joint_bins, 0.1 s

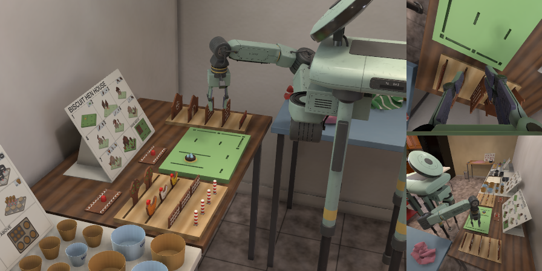R joints 83 107 -68 116 -71 103 -80, 605 -167 136, 5 -11 -99, 89 45 0, 45. Torso joints 555. Base. Camera 57 1610 926, 29 -85 -45, -95 -33 1

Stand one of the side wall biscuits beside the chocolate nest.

131 129 127 125 127 128 135 95 128 128 128 128
